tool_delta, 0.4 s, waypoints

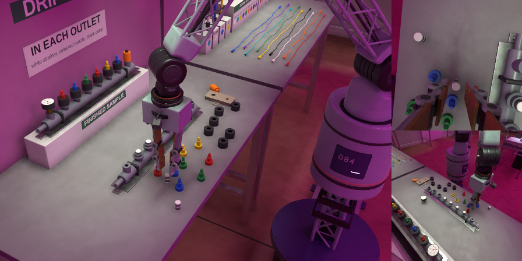R -54 847 983, 0 100 0, -89 0 46, 32. Base. Camera 919, 2 59 81, 100 -4 0

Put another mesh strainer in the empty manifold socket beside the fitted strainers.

R500499526 B500500500
